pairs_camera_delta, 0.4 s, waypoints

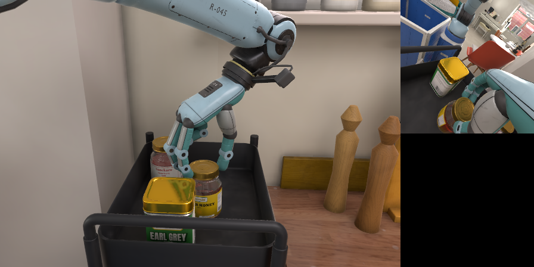R 7 58 593, -2 92 38, -94 12 -32, 50, tips 20 21 148, 29 89 149, 7 90 148, -12 51 67, -26 49 61. Camera 1069, 0 -92 -38

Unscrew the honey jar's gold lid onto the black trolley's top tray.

position x=+1 y=-5 z=-2 rotation rx=+0.0 ry=-0.1 rz=+0.0 grip=-15 thumb thumb_x=+1 thumb_y=+37 thumb_z=-10 index index_x=-3 index_y=-19 index_z=-4 middle middle_x=+0 middle_y=-18 middle_z=-5 ring ring_x=+0 ring_y=-1 ring_z=+0 little little_x=+1 little_y=-1 little_z=+1
